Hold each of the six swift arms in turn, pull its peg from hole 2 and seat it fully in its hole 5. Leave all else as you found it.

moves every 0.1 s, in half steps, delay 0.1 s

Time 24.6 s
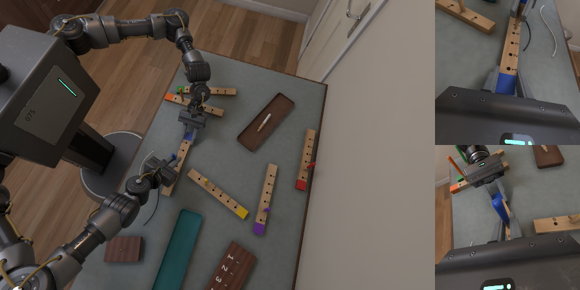C569 R467699308545557569584500446011e403631212 L474714334474559423405500532034e463662443

R491510466
R495506486
hold
R500500500
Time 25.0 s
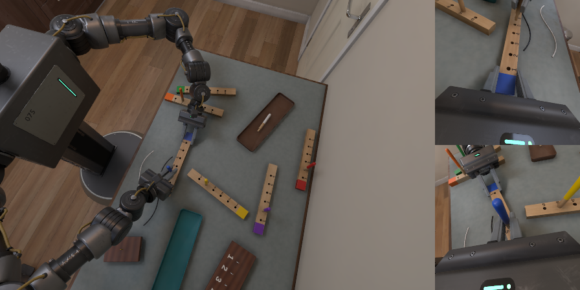C569 R465701302545557569584500446011e400632209 L474714334475559423405500532034e463662443

hold
hold
R502502501
R499506502
R499510502
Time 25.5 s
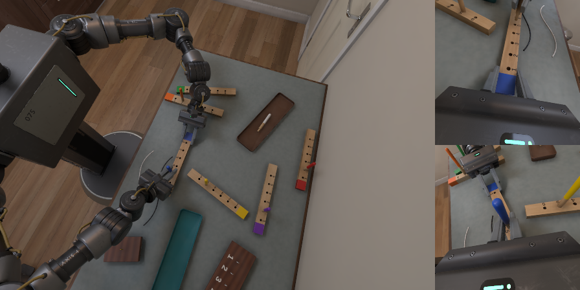C569 R465701302545557569584500445011e400632209 L474714334475559423405500532034e463662443

R500512500
R502512501
R500510500
R500510500
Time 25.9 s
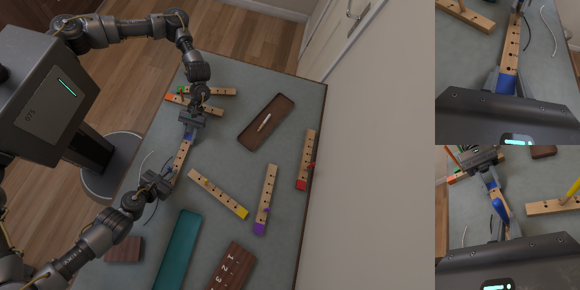C569 R465703302545557569584500445011e400634209 L474714334474559423405500532034e463662443

R500510500
R500512500 L500506500
R498514499
R500514500
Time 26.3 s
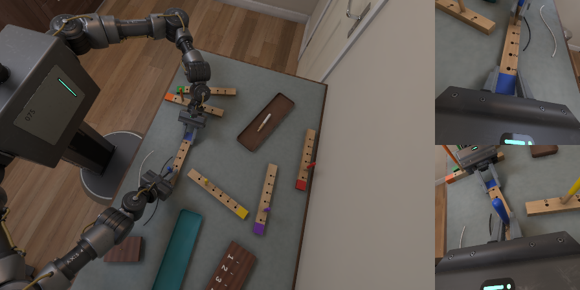C569 R465705302545557569584500445011e401636209 L474714334474559423405500532034e463662443

R500516500
R500512500
R498514499
R498518499
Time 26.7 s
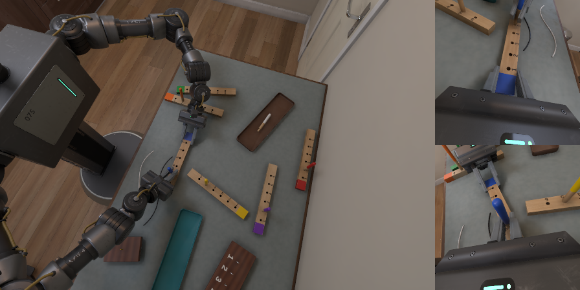C569 R465706302545557569584499445011e401637209 L474714334474559423405500532034e463662443

R500520500
R500520500
hold
hold
R498508499 L500510500500498500500
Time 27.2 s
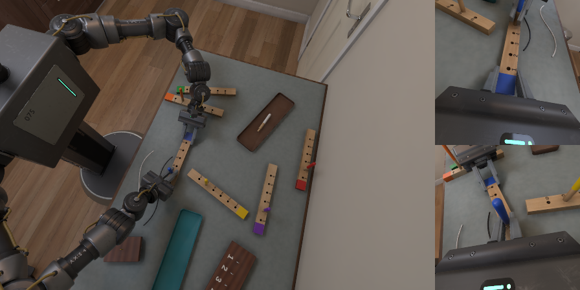C569 R465708302545557569584499445011e401638209 L474714334474559423405500532034e463662443

R498502499 L500512500503498500500
R498500499
R500498500
hold
hold
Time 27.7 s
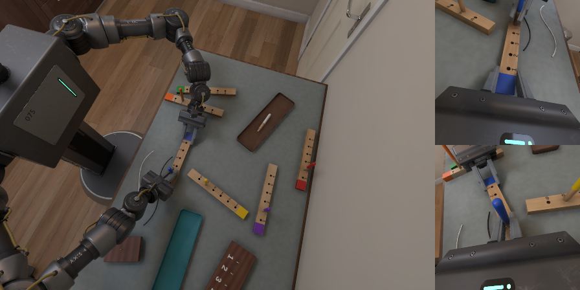C569 R465708302545557568584500445011e401637209 L474714334474559423405500532034e463662443

R498502499 L500508500
R498508499500500500530 L500504500503498500521
hold
L500502500
R503504500
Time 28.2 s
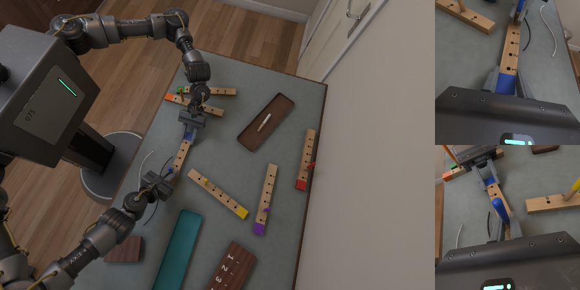C569 R464708302545557568584500445026e401638209 L474714334474559424405500531048e463662443

hold
R500500500
R497498498 L502496501
R489490479 L506478502
